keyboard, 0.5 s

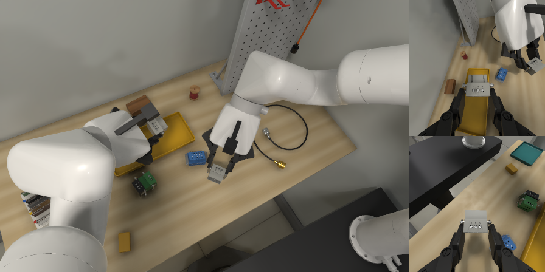R 113 661 263, -27 74 -62, -93 -4 36, 41. L -72 563 289, 48 66 58, 60 24 -76, 41. Camera 764, 9 89 45, 99 -11 0

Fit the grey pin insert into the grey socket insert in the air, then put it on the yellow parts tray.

R> a35 r28 w55 i2 e18 j3 x15 L> d9 f32 s8 k3 e1 l2 x15
